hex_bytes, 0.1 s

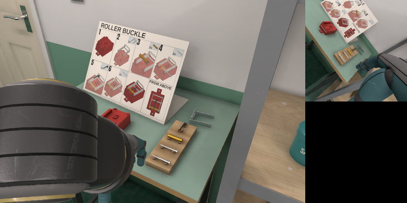R -45 294 213, 0 100 0, 33 0 94, 81, tips 13 -10 103, 18 89 104, 3 90 105. Base. Camera 573, 0 58 82, 100 0 0

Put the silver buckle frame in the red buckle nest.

800800800806804800000800800800800800800800800800915768800
